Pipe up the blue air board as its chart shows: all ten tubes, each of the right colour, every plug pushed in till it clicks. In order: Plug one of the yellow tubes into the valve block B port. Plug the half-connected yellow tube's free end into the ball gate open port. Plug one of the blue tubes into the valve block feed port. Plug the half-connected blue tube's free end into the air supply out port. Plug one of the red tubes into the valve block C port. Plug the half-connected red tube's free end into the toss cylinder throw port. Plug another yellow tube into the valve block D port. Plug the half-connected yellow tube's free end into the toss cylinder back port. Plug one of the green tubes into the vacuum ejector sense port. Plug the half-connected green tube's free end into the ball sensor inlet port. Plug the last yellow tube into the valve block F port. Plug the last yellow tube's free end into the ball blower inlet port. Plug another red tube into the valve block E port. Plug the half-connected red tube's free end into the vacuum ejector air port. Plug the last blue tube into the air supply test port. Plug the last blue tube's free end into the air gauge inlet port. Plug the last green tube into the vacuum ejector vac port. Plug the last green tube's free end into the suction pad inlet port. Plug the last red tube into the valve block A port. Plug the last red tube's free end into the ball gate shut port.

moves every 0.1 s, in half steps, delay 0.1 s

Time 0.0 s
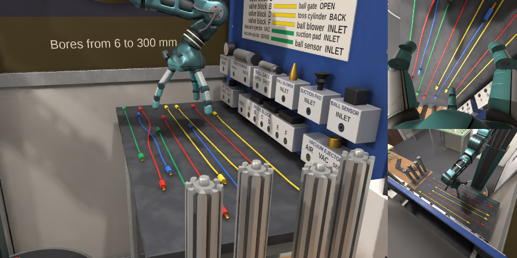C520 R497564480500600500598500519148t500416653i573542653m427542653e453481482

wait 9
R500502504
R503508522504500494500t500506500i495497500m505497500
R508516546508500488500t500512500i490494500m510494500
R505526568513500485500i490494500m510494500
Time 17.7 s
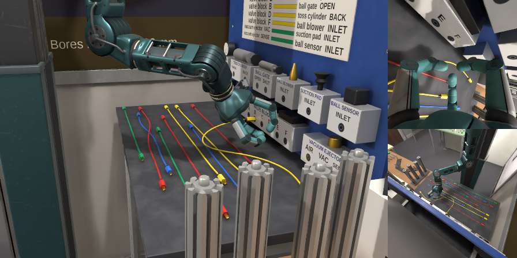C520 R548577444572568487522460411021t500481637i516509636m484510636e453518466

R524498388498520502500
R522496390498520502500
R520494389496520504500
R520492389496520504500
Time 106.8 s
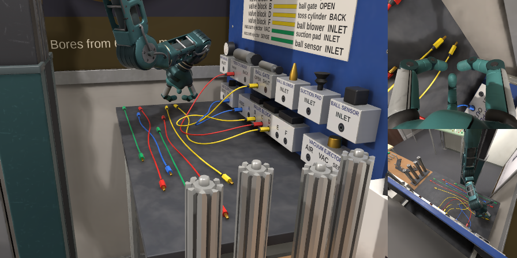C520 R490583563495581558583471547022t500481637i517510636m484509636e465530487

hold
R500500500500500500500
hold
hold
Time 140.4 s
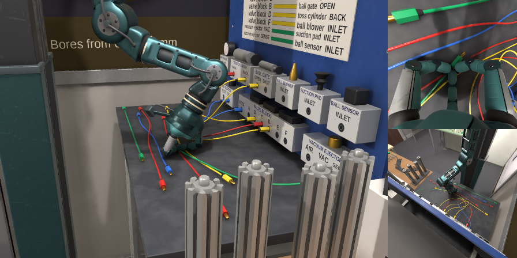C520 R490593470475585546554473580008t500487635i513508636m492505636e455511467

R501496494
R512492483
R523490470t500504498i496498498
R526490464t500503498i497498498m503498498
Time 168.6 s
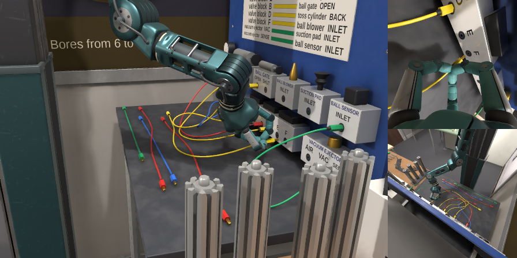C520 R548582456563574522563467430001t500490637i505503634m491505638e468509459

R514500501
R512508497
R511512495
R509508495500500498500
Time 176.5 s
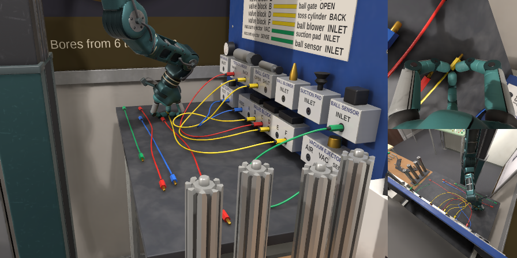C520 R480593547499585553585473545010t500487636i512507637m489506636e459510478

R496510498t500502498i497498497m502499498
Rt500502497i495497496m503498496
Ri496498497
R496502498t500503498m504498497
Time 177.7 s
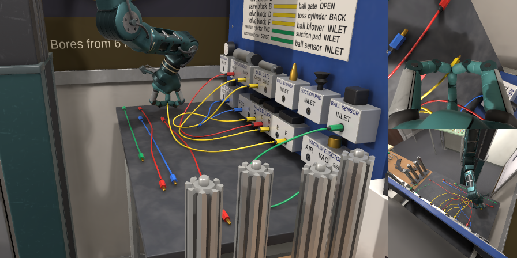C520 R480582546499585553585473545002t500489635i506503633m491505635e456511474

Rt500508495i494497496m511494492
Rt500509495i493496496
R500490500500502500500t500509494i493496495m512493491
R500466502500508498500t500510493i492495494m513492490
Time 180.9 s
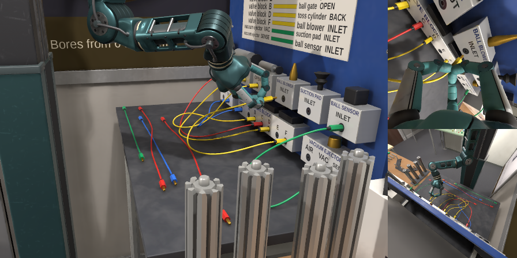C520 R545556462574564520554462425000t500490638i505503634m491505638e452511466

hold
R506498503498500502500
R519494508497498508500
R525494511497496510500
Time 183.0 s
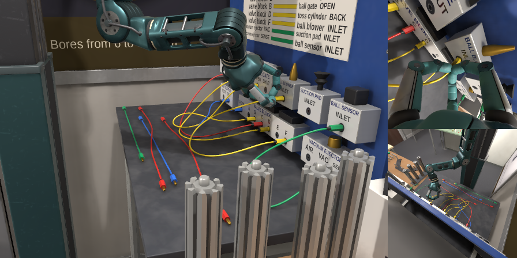C520 R553556464573565521555462426000t500490637i505503634m491505638e460510464

hold
hold
R514498501500500498500
R504498500t500516486i485491485m521488479
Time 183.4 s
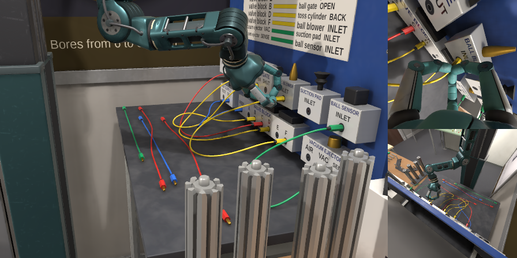C520 R553556464573565521555462426000t500490638i505503634m491505638e460510464

R500500500498500500500t500505493i496498494m509495490
R500498500t500494498i508505501m496502497
R496490500t500491499i512507503m492504499
R486482497t500490501m491505500
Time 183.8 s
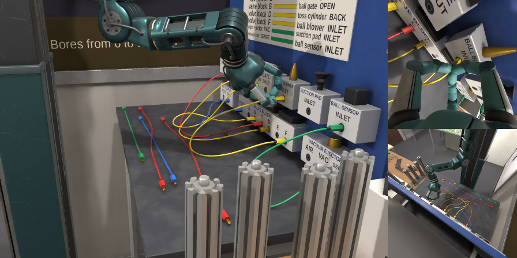C520 R553556464573565520555461426009t500486635i510506634m489506635e459511464

R475478493t500494501i507504502
R467476490500502500500t500498500m498501500
R455480487500512502500t500501500
R446490482502524504500t500501500
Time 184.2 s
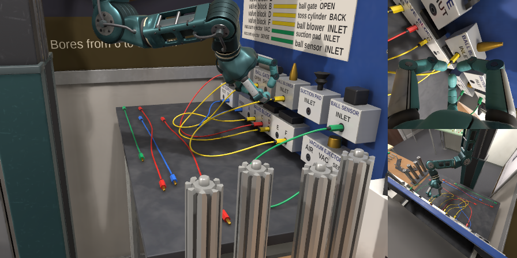C520 R546551462573566518553461424022t500480636i516509636m483510636e453511466

R436504475501534506500
R433516469501538506500
R434528463501538506500
R436536461503538506500
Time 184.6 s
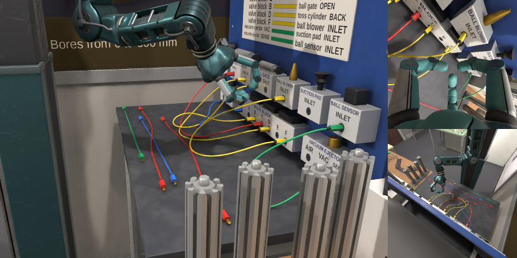C520 R532554455572569500534465413021t500481636i517510636m483510636e440510474

R438540461503540506500
R438540461501540506500
R437538463501540506500
R435536465503540506500
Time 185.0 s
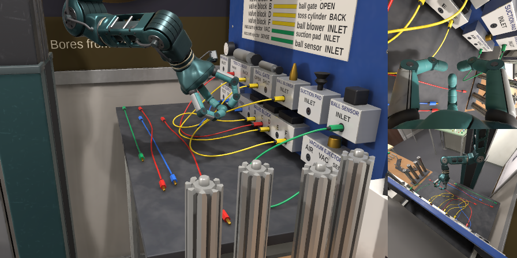C520 R519562447567572482509468406021t500481636i517510636m483510636e432508483

R435534465503538506500
R435532467503538506500
R435530469503540506500
R433530471501540506500
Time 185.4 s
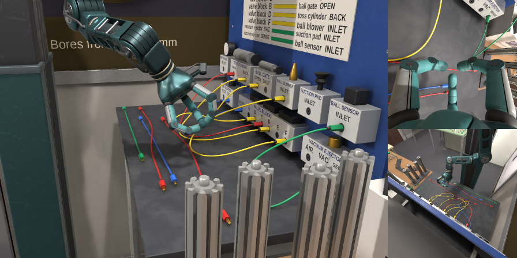C520 R505569439556576467484471406021t500481636i517510636m483510636e431505493

R430528473501540508500
R430528475501540506500
R432528475501540506500
R436528477503538506500
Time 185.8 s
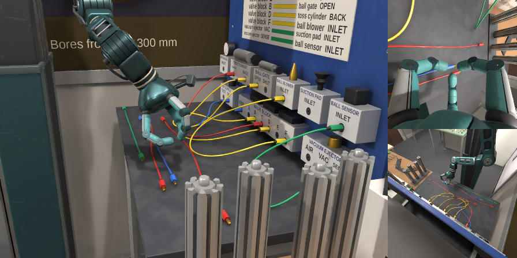C520 R490575433541578454459471414021t500481636i517510636m483510636e436502503

R446528476503534506500
R456528477501532506500
R474526479502526504500
R488522483502520502500
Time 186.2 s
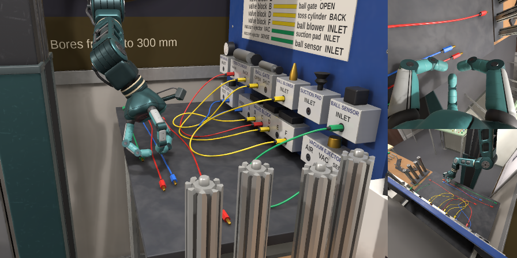C520 R480581428527581448441471425021t500481636i517510636m483510636e443502504

R495514489502512502500
hold
R500500500500500500500
hold
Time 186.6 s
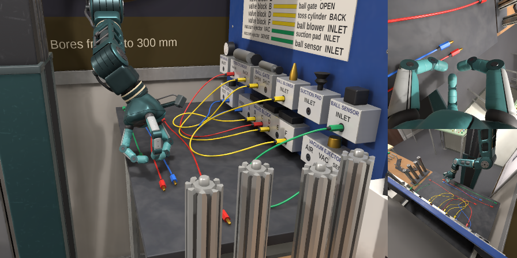C520 R480583427524581447438471428021t500481636i517510636m483510636e442503503

hold
R510510485504492502500
R517520470508484505500
R520532466508482505500
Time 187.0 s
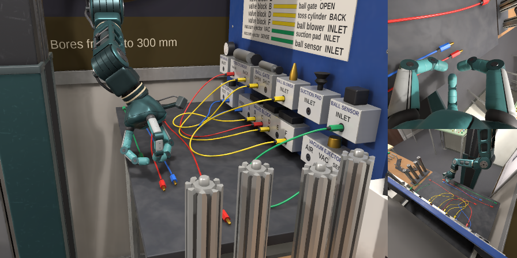C520 R481585424526583450442472424021t500481636i517510636m483510636e443505498

R517540474508484503500
R510540485
R502530496t500502500i498499500m502499500
R502518504t500505500i496498500m504498500
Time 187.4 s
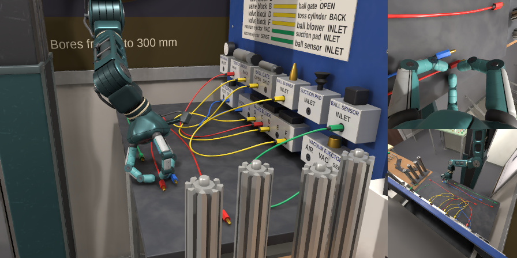C520 R484593421528585455448474419020t500482636i516509636m484509636e445508489

R504510502
R506510503t500504500i496498500m503498501
Rt500504500i496498500m503498501
R504510500500500500500i496498500
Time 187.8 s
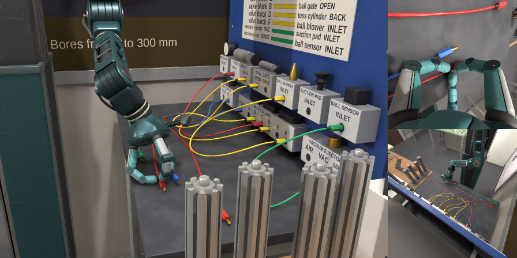C520 R484593421527585455448473419010t500487636i512507636m488507635e444508489

Rt500504500i500500501m503498501
Rt500499500m503498501
Rt500499500i499500500m499500500
R502504500t500503498i495497498m504498498
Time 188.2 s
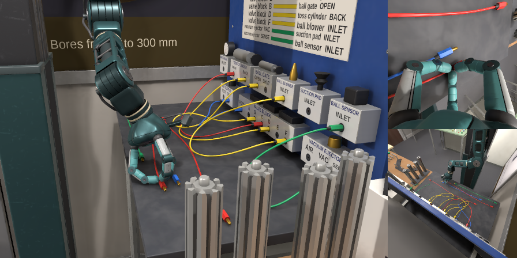C520 R484593421527585454448473419008t500488636i512507636m490506636e444508489

R502496500i495497497
R502482500
R502466500t500504498m504498498
R500452502t500504498i497498499m505497497
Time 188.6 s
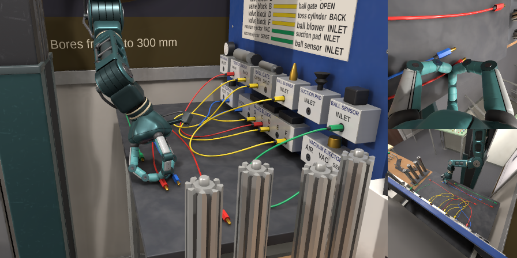C520 R485590421527585455448473419003t500490636i508504633m491505636e444508490

R498448502t500504498m505497496
R500464500t500505497i497498498m506496495
Ri496498498m507496495
Rt500506496m508495494
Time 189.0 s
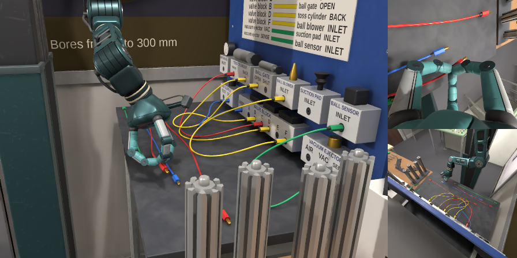C520 R484582421528585455448473419002t500490636i506503633m491505636e443507493

Ri495497497m509495494
Rt500507495m510494493
Rt500508495i494497496m510494492
R500496502500498500500i494496495m511494491
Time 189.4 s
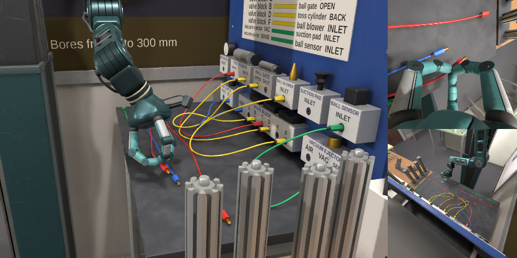C520 R484582421528585455448473419001t500490636i506503634m491505636e443507493

R503484506500490500500t500509494i493496495m512493491
R511472513500482498500t500510494i492495494m513493490
R522470524498474498500t500510493i492495493m513492489
R532474536498468498500t500511492i491495492m514492488
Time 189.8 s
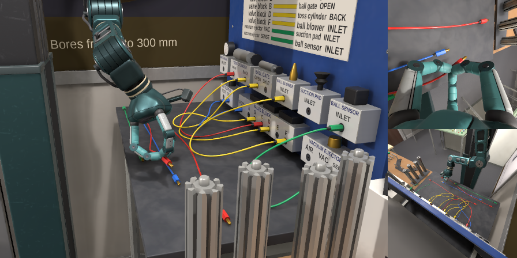C520 R487578424533584458458473413001t500490637i505503634m491505637e442507494

R539480546500464498500t500512492i490494492m515491488
R545482551500464498500
R549482551500462498500t500513491i489494490m516491486
R551480552500462498500t500514490i488493489m517490485
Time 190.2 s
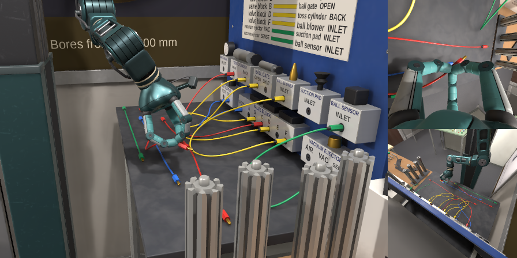C520 R496574435544584468482473405001t500491637i505503634m491505637e436506492

R553476552500462498500t500514489i487493488m518490484
R553474552500464496500t500515489i487492488m518489483
R555472550500464496500t500515488i486492487m519489482
R555474548500462496500
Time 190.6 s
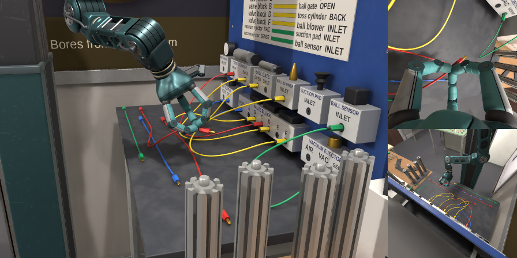C520 R508568446552583480507473404001t500491637i505503634m491505637e431507485

R556478546500462496500t500516488i485491486m520488481
R556482544500462496500t500517487i484491485m521488480
R554490542500464498500t500515488i486492487m519489482
R552500540500464496500t500516487i485491485m520488480
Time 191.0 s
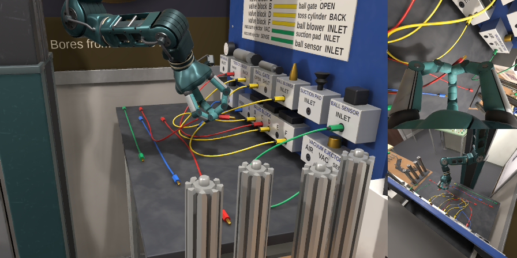C520 R520564456557582495532472409000t500491637i505503635m491505638e435509476

R551514535500462496500t500516488i486492486m519489482
R549528529501462494500
R548546521501464494500
R546558517501466494500t500517486i484491484m521488479
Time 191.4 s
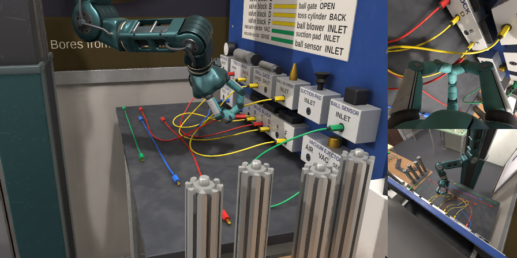C520 R530570463560579510554470421000t500491637i505503635m491505638e445511470

R545562513501468494500t500519484i482489481m523487476
R545558511501474494500i481489480m524486475
R543542509500482496500
R539524508500488498500
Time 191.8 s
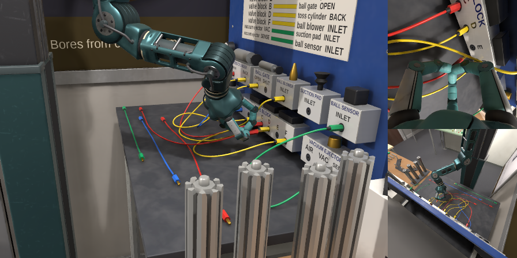C520 R540582465560577522566468432000t500491637i505503635m491505638e459511464

R523510506t500520483
Rt500517487i485491485m520488480
Rt500515489i486492488m519489483
hold
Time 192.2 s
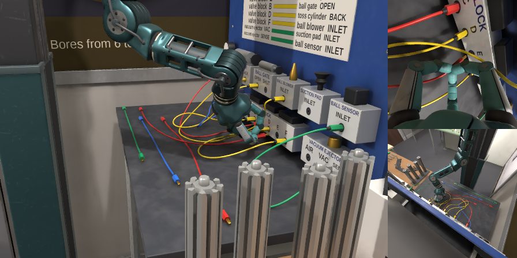C520 R543583466560577524568468434000t500491637i505503635m491505638e462510463

R502500500500500502500i486492487
R512498503500504504500m519489482
R519494506497508508500
R521494508497510510500
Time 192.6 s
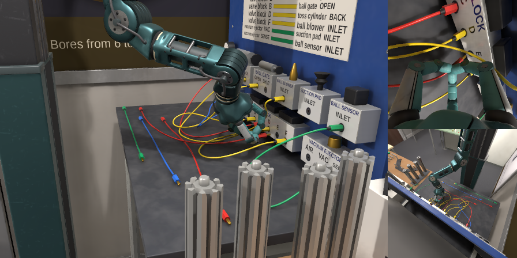C520 R545583467558578522567469432000t500491638i505503635m491505638e464510463

R519496506497510510500
R514502501497508506500
R510508497
R510510497
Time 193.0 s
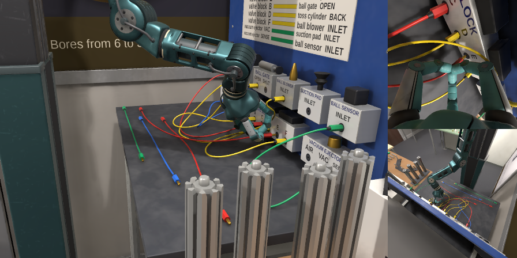C520 R548583467556581517564471429000t500491638i505503635m491505638e467509463

R510508497502500496500
R508500501504500484500
R510494503507500473500t500517486i484491484m521488479
R512496505507498469500t500519485i482490482m523487477
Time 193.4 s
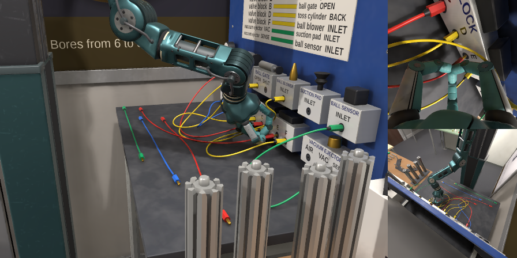C520 R549583467563575519561467428000t500491638i505503635m491505638e465510463

R515496506507500471500t500517486i484491484m521488479
R514496501504500480500t500519485i482490482m523487477
Rt500520483i480489479m524486474
hold
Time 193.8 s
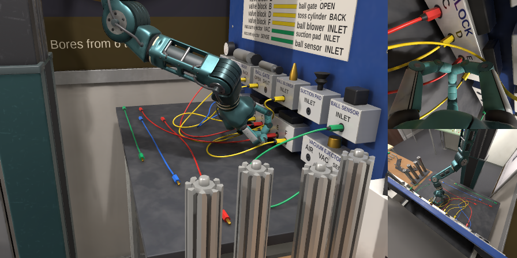C520 R550583468573565522557461427000t500491638i505503635m491505638e462510463

hold
R518496504
R524496504
R530494505
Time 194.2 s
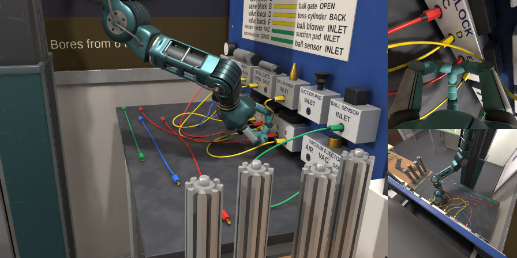C520 R550583468572566522557461427000t500491637i505503635m491505638e463510463

R534494506
hold
hold
hold
R514498501500500498500t500518485i483490482m522487477
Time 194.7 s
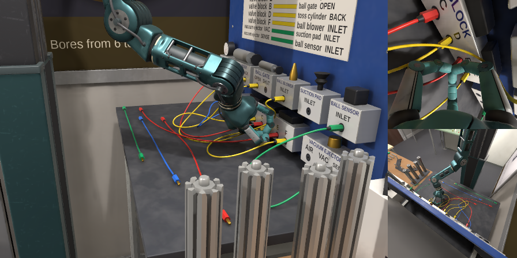C520 R551583468572566522557462427000t500491637i505503635m491505638e464510463

R504500498500500500500t500507492i493496492m512493488
R500500498t500495497i506504499m498501496
R498498500t500490499i511507501m492504498
R492492499t500489501i513507503m491505500
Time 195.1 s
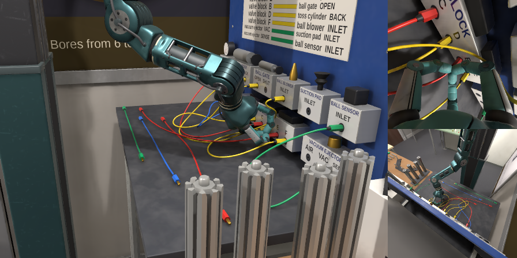C520 R552583468572566522557461427006t500487635i509505633m490506635e463510463

R484484496i512507504m491505502
R477478494t500498500i508505502m494504501
R467472492t500501500m498501501
R445468488502494502500m501499500
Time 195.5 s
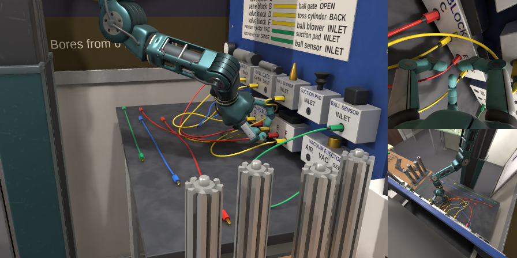C520 R547578467572566522557462427026t500480636i520512637m481511636e458511464

R429464490502488502500i500500501
R418460512502478504500i497498500
R417458540501470506500i496498499
R425458565501466508500i496498499
